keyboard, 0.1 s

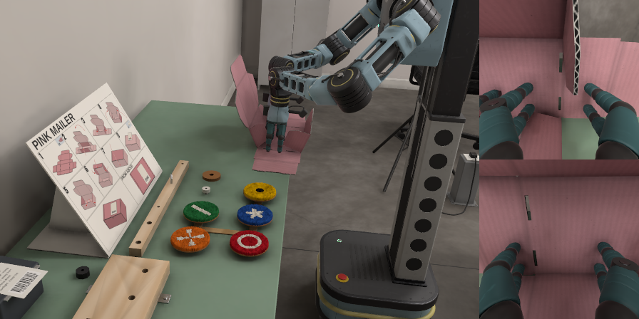R 151 657 1638, -3 100 1, -18 0 -98, 112, tips 19 -64 131, 19 64 131, -19 64 131, -19 -64 131. L 140 644 1464, -3 100 0, -17 0 -99, 74, tips 19 44 131, 19 -46 131, -19 -47 131, -19 47 131. Base. Camera 1432, 2 44 90, 100 -3 0

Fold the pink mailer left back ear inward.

R> x14 L> d3 r3 s1 j1 x9 thumb 0 -2 0 index 0 2 0 middle 0 1 0 ring 0 -2 0
